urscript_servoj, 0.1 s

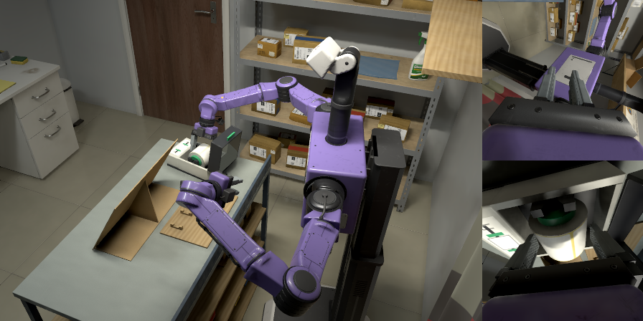R joints 85 59 82 78 85 78 104, 588 -330 88, 12 32 -94, -93 38 1, 94. L joints 86 85 114 118 125 108 -16, 331 209 389, -34 -82 -47, -22 -41 88, 28. Torso joints 755. Base. Camera 138 1151 1222, 15 -78 -61, -98 -18 0
servoj([1.4913, 1.0247, 1.4388, 1.3625, 1.4799, 1.3654, 1.8216]) # right
rq_move(0) # right
servoj([1.4983, 1.4833, 1.9967, 2.0537, 2.1852, 1.8778, -0.2709]) # left
rq_move(180) # left
set_torso([0.755])
set_base([0.000, 0.000, 0.0000])

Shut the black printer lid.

servoj([1.5695, 1.0393, 1.4272, 1.3994, 1.4450, 1.4518, 1.7765]) # right
rq_move(76) # right
